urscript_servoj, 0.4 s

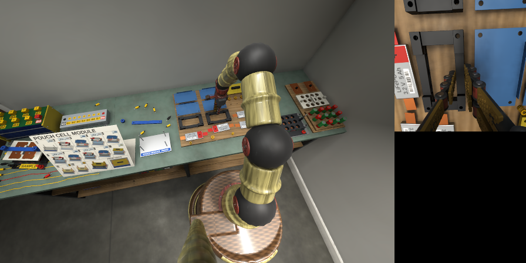R joints 2 35 29 84 0 33 82, 640 -15 41, 0 0 -100, 99 11 0, 17. Torso joints 271. Camera 43 186 942, 45 -4 -89, -9 -100 0
servoj([0.0271, 0.6073, 0.5027, 1.4607, 0.0043, 0.5683, 1.4304])
rq_move(223)
set_torso([0.271])

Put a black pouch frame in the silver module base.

servoj([0.0203, 0.5571, 0.4908, 1.4863, 0.0042, 0.6040, 1.4376])
rq_move(237)
